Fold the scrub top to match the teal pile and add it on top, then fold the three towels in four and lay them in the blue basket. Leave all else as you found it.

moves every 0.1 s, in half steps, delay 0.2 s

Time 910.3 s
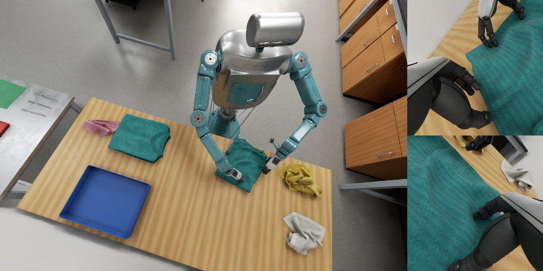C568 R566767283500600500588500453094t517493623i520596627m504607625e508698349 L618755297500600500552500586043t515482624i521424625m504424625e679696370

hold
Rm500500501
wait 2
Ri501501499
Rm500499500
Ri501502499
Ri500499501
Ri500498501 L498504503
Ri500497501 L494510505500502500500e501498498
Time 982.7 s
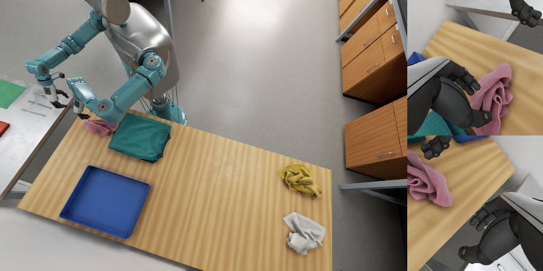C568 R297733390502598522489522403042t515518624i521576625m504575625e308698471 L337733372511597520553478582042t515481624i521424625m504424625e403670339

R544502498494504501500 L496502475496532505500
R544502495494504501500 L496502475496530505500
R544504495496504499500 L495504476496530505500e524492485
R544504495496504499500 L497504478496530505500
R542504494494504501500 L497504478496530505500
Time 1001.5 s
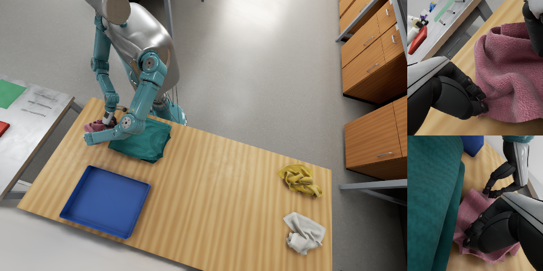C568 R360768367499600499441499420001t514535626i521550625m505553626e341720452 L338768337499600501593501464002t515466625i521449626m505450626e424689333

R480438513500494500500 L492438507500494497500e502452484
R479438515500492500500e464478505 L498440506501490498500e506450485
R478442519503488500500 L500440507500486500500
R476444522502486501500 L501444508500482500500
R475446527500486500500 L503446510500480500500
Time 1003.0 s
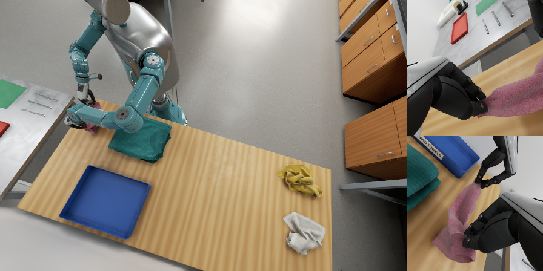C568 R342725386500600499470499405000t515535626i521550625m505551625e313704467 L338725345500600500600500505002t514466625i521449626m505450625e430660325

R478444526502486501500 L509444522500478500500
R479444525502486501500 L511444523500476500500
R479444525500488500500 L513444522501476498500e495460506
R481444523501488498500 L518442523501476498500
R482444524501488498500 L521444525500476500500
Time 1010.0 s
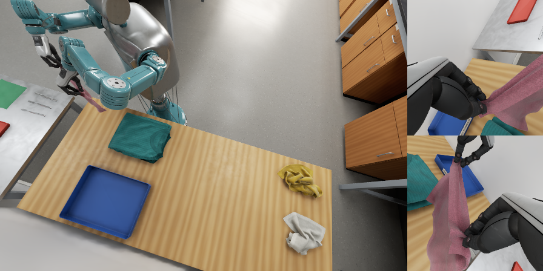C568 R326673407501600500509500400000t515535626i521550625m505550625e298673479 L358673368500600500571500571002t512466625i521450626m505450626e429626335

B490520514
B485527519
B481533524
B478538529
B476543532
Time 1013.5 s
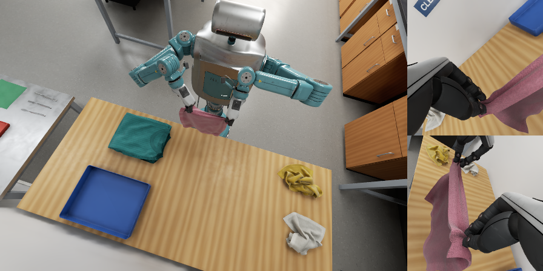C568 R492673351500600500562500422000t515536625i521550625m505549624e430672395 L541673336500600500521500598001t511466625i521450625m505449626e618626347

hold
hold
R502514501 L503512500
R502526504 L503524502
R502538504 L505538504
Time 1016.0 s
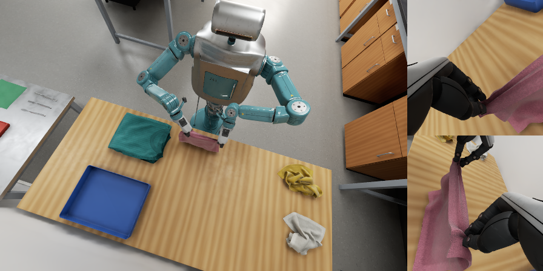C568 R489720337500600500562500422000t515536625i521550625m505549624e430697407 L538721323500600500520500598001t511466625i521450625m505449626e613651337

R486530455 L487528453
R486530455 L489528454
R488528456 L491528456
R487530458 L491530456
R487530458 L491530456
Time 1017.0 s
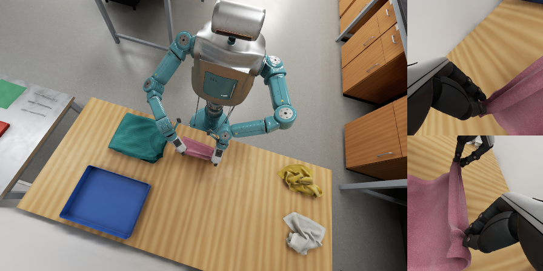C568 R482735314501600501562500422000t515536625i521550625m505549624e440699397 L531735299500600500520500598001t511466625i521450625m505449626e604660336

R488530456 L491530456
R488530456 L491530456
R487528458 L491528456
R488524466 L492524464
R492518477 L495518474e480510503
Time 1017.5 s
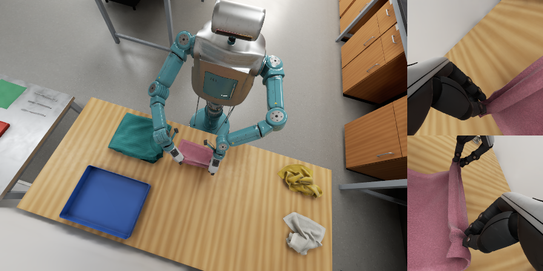C568 R479743302501600501562500422000t515536625i521550625m505549624e448697390 L527743288500600500520500598001t511466625i521450625m505449626e598667336

R497512488 L500512487
L502504494
hold
hold
R501500508500498500500 L504504505500498500500
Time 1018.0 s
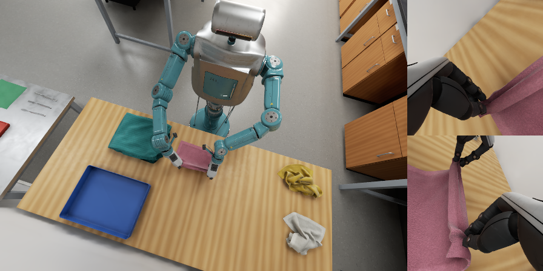C568 R478746297500600500562500422000t515536625i521550625m505549624e454695385 L526746283500600500520500598001t511466625i521450625m505449626e593669336

R505498516500496500500 L507504510
R511496526500494500500 L510506517500496500500
R515498534500492500500 L511508523
R517498538500492500500 L511512526501496498500
R516500539502492501500 L511512526501494498500
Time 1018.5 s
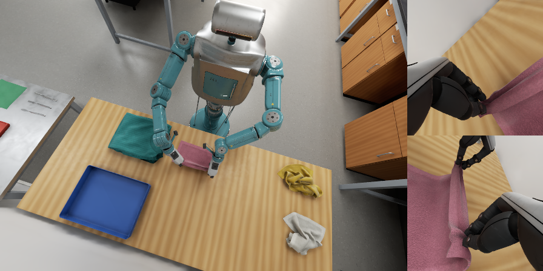C568 R479745301500600500565500424000t515536625i521550625m505549624e451697388 L527747286499600500518500598001t511466625i521450625m505449626e594670336

R516502539502490501500 L510512527500494500500
R517504538501490498500 L513512527500496500500
R515508536501490498500 L513512527500496500500
R514514535500490500500 L510514527500496500500e506500499
R512518534500490500500e486510519 L511514526500496500500
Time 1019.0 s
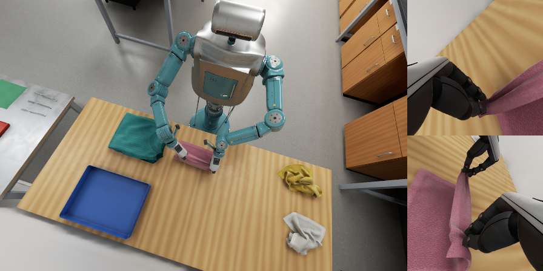C568 R484746311500600500571500429000t515536625i521550625m505549624e446701394 L531750293500600500513500599001t511466625i521451625m505449626e598671336

R513520532501492498500 L509514524501496498500
R515520531501492498500 L511514523501494498500
R513522530500490500500 L509516524
R513522530500490500500 L511516523500496500500
R512524531500490500500 L511516523500496500500
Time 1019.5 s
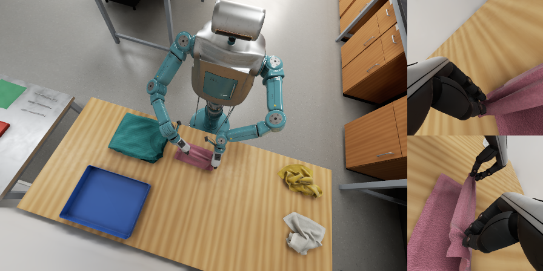C568 R488751320500600500576500436000t515536625i521550625m505549624e443705400 L533754300500600500509500600001t511466625i521451625m505449626e600672336

R510524530500490500500 L511518523500494500500
R511526528502492501500 L509520522
R513526527502492501500 L507520520500496500500
R511526526500492500500 L507518518500496500500
R507522520500492500500 L506516515500496500500
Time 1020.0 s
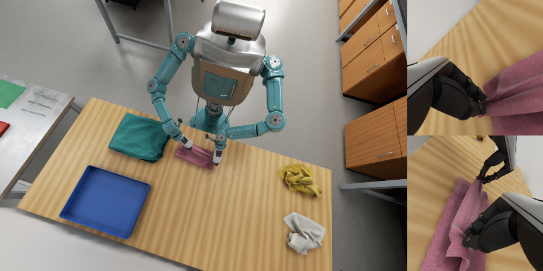C568 R491757328500600500582500442000t516536625i521550625m505549624e442708405 L536759306500600500505500600001t511466625i521451625m505449626e601675337

R505516514500494500500 L504510511
R502508507 L504506505500498500500
hold
hold
hold
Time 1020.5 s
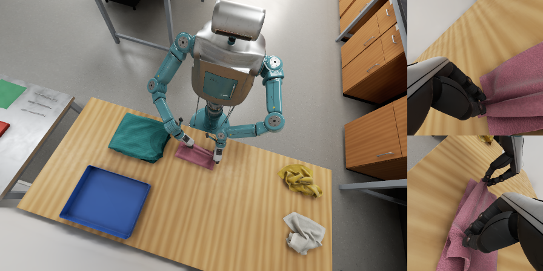C568 R493762332500600500584500446000t516536625i521550625m505549624e442711407 L537762309500600500503500600001t511466625i521451625m505449626e602678337

R500504500500498500500 L500504500
R498508499 L500508500500502500500
R498514499501496498500 L500512500500504500500e494500501
R498516499501494498500 L500516500498504499500
R498518499498494499500 L500518500498504499500
R498518499498494499500 L499518502500504500500
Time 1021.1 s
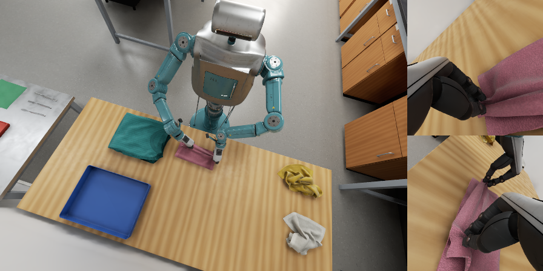C568 R493764332501600500586500448000t516536625i521550625m505549624e442711407 L537764309500600500504500600001t511466625i521451625m505449626e601678337

R498514499500494500500 L500514500499504502500
R498510499 L500510500
R498506499500498500500 L500506500500502500500
hold
R497504500
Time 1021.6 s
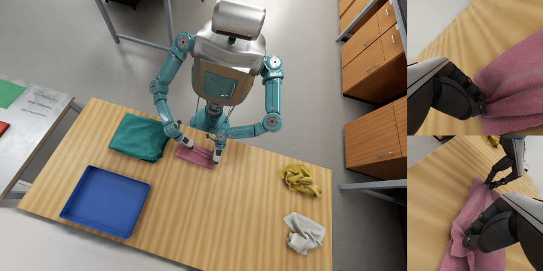C568 R492767331501600500588499452000t516536625i521550625m505549624e444711406 L537767309500600499507501600001t511466625i521451625m505449626e601680338

hold
Rt501521493 Lt506480493i499511495
R496504502t501513495i500499499m500504500 L500504503t505487496i500503498m500500498
R493504502t500497499i501510501m499515502 L501504506t504501499i500487502m499489500
R493504502t499486499i501520500m500520501 L501504508t504511500i500481501m500485500
R493504502t500483500i500520499m500516501 L501504508t503514500i499479500m500481500
R495502504t499482500i500519498m500512500 L501504506t502515500i499482498m500487500
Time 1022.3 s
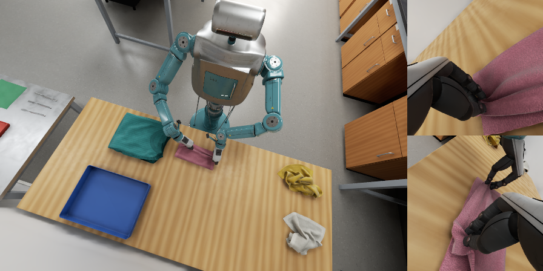C568 R492767332501600500588499452004t516537624i521555627m504557625e444711407 L537767310500600499508501600006t513465624i522445626m504444625e601680338

R495500504t499487499i499513498m500508500 L501502506t501511499i499485498
R496500502t500491499i500509498m500506500 L501502506i499489498
R496500502i500503499m500504500 L501500506
R496500502t500501500i500502501 L501500506t500499500i500494501
R494500501t500510500i500496502m500498500 L500500507t500491500i501502502m500502500
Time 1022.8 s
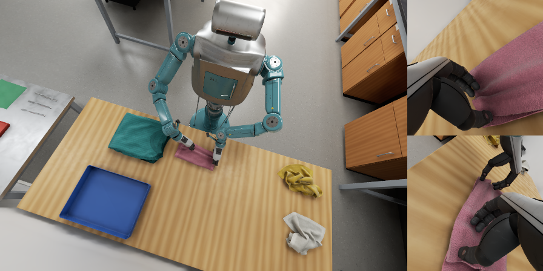C568 R490767333501600500588499452043t515517623i521578624m504573625e443711408 L537768312500600499508501600042t516483624i520423623m504428625e601681338

R493500502t501517499i500492501m500495500 L500500507t500484499i501508501m500504499
R493500502t501519497i500490499m500494499 L501500506t500481497i500512499m500506498
Ri500492499m500495499 L500502503
Rt500506499m500496499 Lt500494499i500505500m500503500
Rt500499501i500499500m500498500 Lt500501501i500501501
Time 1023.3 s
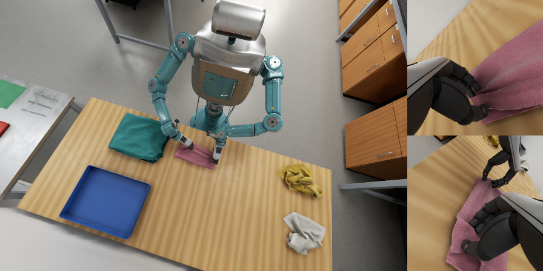C568 R489767333501600500588499452022t516533622i521570624m504569624e442711408 L537767313500600499508501600021t516467622i521429624m504432624e602681338

Rt500496502i500501501 Lt500505502i500499501
Rt500496502m500499501 Lm500501500
Rt500496502
Ri500501500 Lt499503501m500501500
Rm500499500
Rm500499500 Lt499503501
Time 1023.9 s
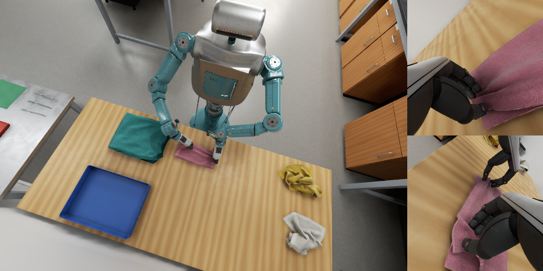C568 R489767333501600500588499452021t516532623i521569625m504566625e442711408 L537767313500600499508501600020t516468623i521431625m504434624e602681338

R500502500
R500500500500500503500 L500500500503500500500i500499500
R500496500504500511500t499499500 L502496501511504498500
R498494499506500515500 L502494504516506499500t500501500
R496496502506498509500 L501496508510504500500
R492498504t500499500 L502498514m500500501e500492497
R489500504 L502500517
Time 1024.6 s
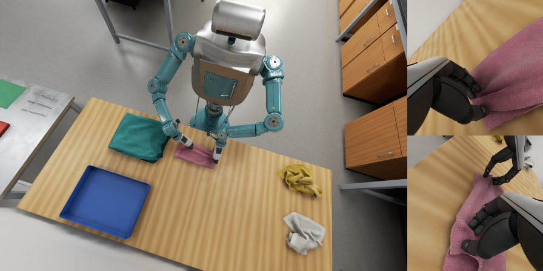C568 R488767333495600502588506452022t515530624i521570625m504565625e442710407 L537767314500600505510495599023t515471624i521430625m504435625e603680338

R488500503500498500500 L501500516i500499500
R490500503 L505500514
R490500503500498500500t500497500i500498500m500502500 L504500515
R489500504t500492500i500502500m500507500 L504502515
R488500503500498500500 L502502517
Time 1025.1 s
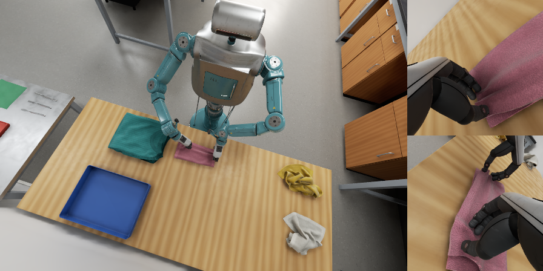C568 R486766334494600503589507454023t515529624i521570625m504565625e441710407 L538766318500600507511493599024t515471624i521429625m504435626e604679337

R489500504t500495500 L504500515
R490500503 L503500512
hold
hold
L500500500
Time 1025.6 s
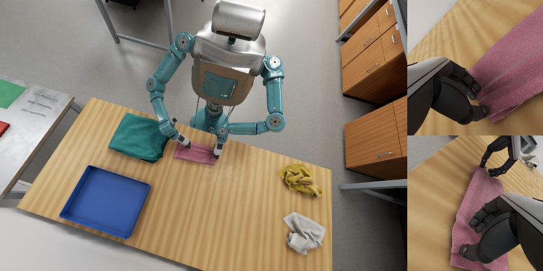C568 R483766335494600503589507455035t515522624i521572625m504572625e440709408 L539766322500600507511493599024t515471624i521429625m504435626e604679338

hold
hold
Ri500499500
Ri500499501
hold
hold
Ri500499500
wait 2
R499494502 L499494502
R499486502i500499499 L499486502
R497476500500498500500 L502476501500502500500
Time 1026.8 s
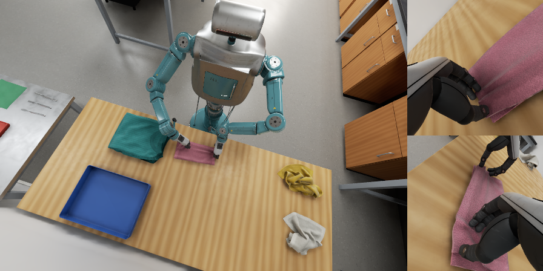C568 R483766335494600503589507455035t515522624i521572626m504572625e440709408 L539766322501600507511493599024t515471624i521429625m504435626e604680338

R498466499i500500499 L504466501500504500500t500506501m500494500
R500462497500498497500i500501500 L506462499497508500500t500507501i500499501m500493500e514468495
R501462496498496496500 L506460499496516502500t500507500
R500462490498494496500 L511462496496520502500
R502464487499492494500 L516466495496520499500
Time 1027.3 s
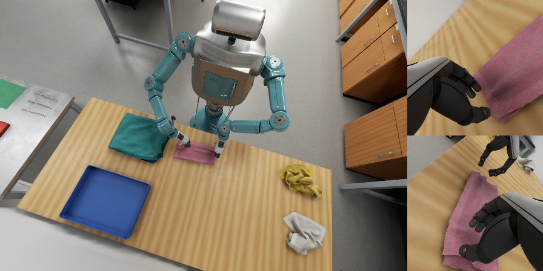C568 R483758335495600503590506457035t515522624i521571625m504572625e438707408 L540758322500600505516495599032t515476625i521428625m504429626e607675337

R505466484499492494500 L519468492496518499500
R503468482498494496500 L521468488496518502500
R503474482498496496500 L520474490496514502500
R504482485 L516482492497510500500
R503490492498498499500 L508490496498506499500
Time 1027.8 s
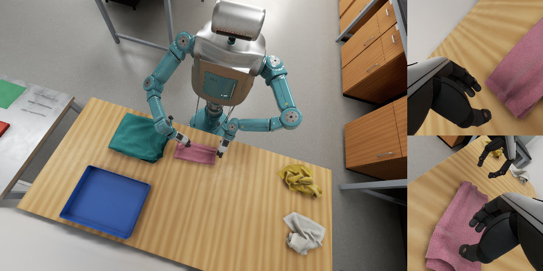C568 R483749331499600500593501462035t515522624i521572625m504572625e438704404 L544749320500600501533499594036t515479624i521427626m504428626e617667337

L502496497500502500500
hold
L500500500
hold
hold
hold
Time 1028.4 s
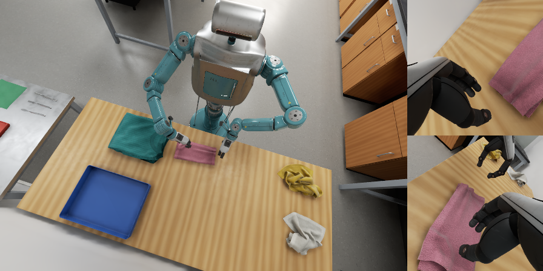C568 R484747329500600499593500463035t515522624i521572625m504572625e438703402 L546747319500600500536500593036t515479624i521427626m504428626e620665338

R497502500
hold
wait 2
R509500494500498500500t500496500i500505500m500504500
R520502490501496498500t500490500i500510500m500510500
R531504485501494498500t500485500i500515500m500515500
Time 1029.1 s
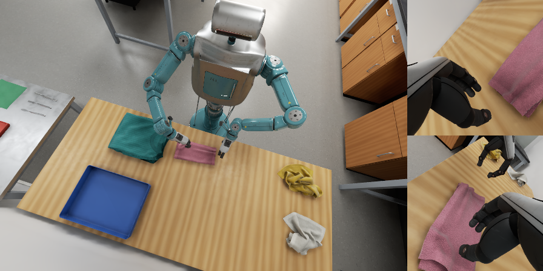C568 R484747329500600500593500463035t515522624i521572625m504572625e438703403 L546747319500600500536500593036t515479624i521427626m504428626e620665338

R539508481500492500500t500486500i500513500m500513500
R542512481500490500500
R540516483500490500500
R539520481498490499500
R538524483498488499500
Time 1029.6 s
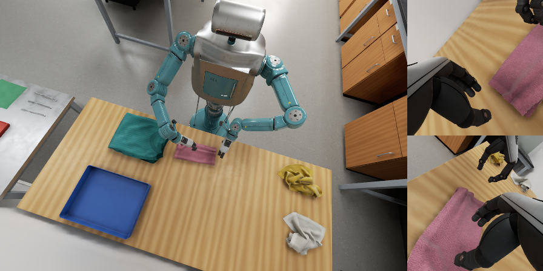C568 R492749325501600500595500470067t515506624i521588625m504588625e445703396 L546747319500600500536500593036t515479624i521427626m504428626e620665338

R535528486500488500500
R532530487500490500500
R528536489498492499500
R522538491497494500500
R516534495499496502500
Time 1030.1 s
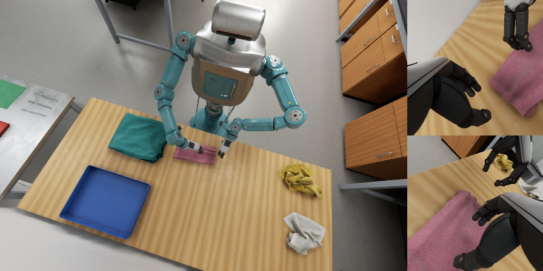C568 R502756321501600500598499480069t515504624i521589625m504589625e456703390 L546747319500600500536500593036t515479624i521427626m504428626e620665338

R510524497500496500500
R504512498
hold
R500500500
hold
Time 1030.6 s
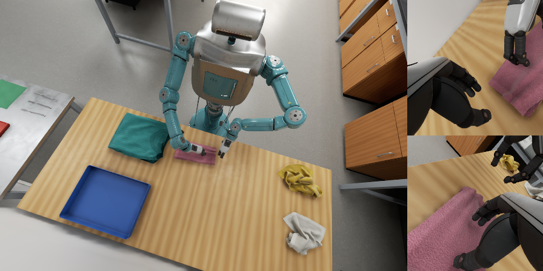C568 R506763320501600500599499484069t515504624i521589625m504589625e462704387 L546747319500600500536500593036t515479624i521427626m504428626e620665338

hold
R499504502
R499506502
R499510502
R502512501
R500514503
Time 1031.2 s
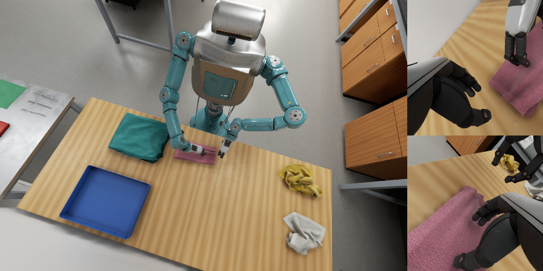C568 R506764320501600500599499484069t515504624i521589625m504589625e462705388 L546747319500600500536500593036t515479624i521427626m504428626e620665338

R500514503
R499510502
R500506500
R500504500
hold
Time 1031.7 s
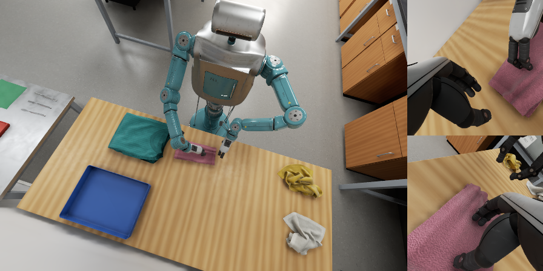C568 R506767320501600500599499484069t515504624i521589625m504589625e464706388 L546747319500600500536500593036t515479624i521427626m504428626e620665338

Rt501501500
hold
Rt501504500i500497500m500497500
Rt500506500i500494500m500495500
hold
Rt500506500i500494500m500495500
R500502500t500505500i500495500m500495500
Rt500505500i500495500m500495500
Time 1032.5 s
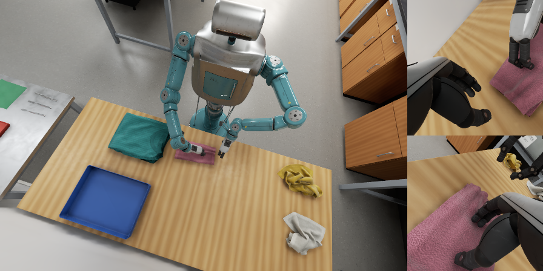C568 R506768320501600500599499484061t515509624i521584625m504585625e464706388 L546747319500600500536500593036t515479624i521427626m504428626e620665338

Rt500505500i500495500m500495500
Ri500495500m500495500
Rt500504500i500495500m500495500
Rt500504500i500495500m500495500
Rt500504500i500495500m500495500
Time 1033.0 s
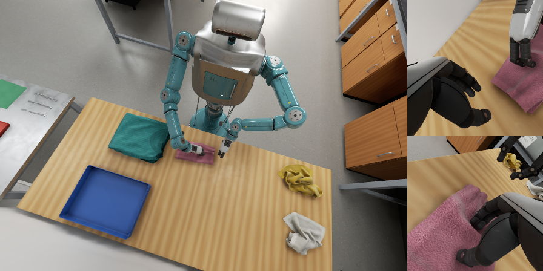C568 R506768320501600500599499484049t515514624i521578625m504578625e464706388 L546747319500600500536500593036t515479624i521427626m504428626e620665338

Rt500504500i500495500m500495500
Rt500505500i500495500m500495500
Ri500495500m500495500
Rt500505500i500495500m500495500
Rt500505500i500495500m500495500
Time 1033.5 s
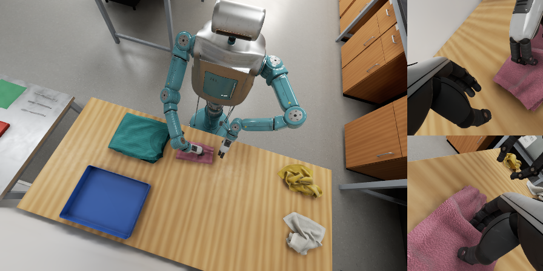C568 R506768320501600500599499484038t515518624i521571625m504571625e464706388 L546747319500600500536500593036t515479624i521427626m504428626e620665338

Rt500505500i500495500m500495500
Rt500505500i500495500m500495500
Rt500506500i500495500m500495500
Rt500506500i500494500m500495500
Rt500506500i500494500m500495500
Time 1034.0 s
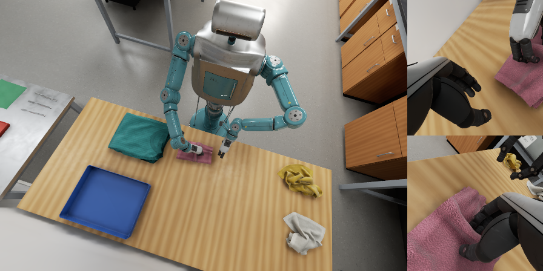C568 R506768320501600500599499484027t515522625i521564626m504564625e464706388 L546747319500600500536500593036t515479624i521427626m504428626e620665338

Rt500506500i500494500m500495500
Rt500507500i500494500m500495500
Rt500507500i500493500m500495500
Rt500508499i500492499m500495500
Ri500491498m500494499
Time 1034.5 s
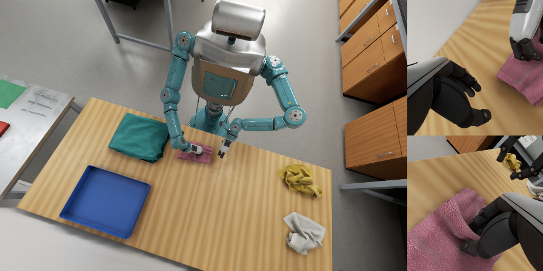C568 R506768320501600500599499484014t515528625i521557626m504558626e464706388 L546747319500600500536500593036t515479624i521427626m504428626e620665338

Rt500504499i500495499m500493499
Rm500493499
Rt501506499i499495499m500498499
Rt501515497i499491497m500496498
Rt502523493i498486494m500494496
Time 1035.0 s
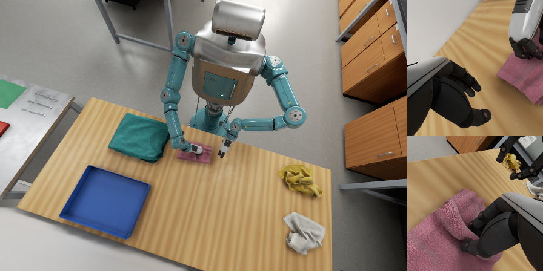C568 R506767320502600500599498484010t515528626i522553627m504553627e464706388 L546747319500600500536500593036t515479624i521427626m504428626e620665338

Rt503527491i498483493m500492496
hold
hold
Ri501483493
hold
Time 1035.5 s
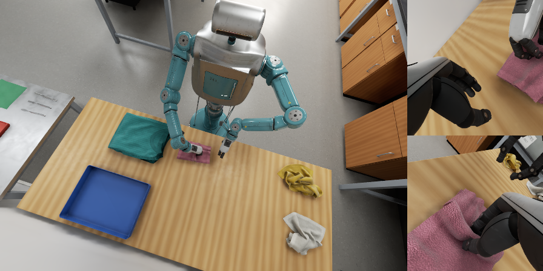C568 R506767320501600500599498484006t513531625i519552626m503554626e464706388 L546747319500600500536500593036t515479624i521427626m504428626e620665338

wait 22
R499492502
R499478502
R498462499e477488501
R498450499e474482498
R500444500
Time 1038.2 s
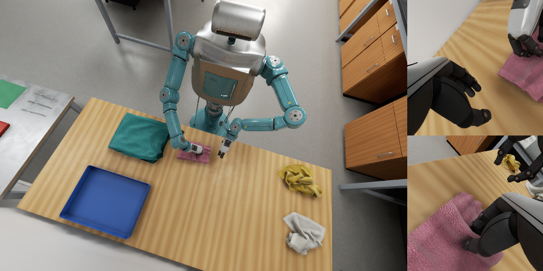C568 R506764320501600500599499484006t514531625i520552626m503554626e462705388 L546747319500600500536500593036t515479624i521427626m504428626e620665338

R500444500
R500444500500504497500
R496444499499510494500
R494446498499512494500
R490446497499510494500
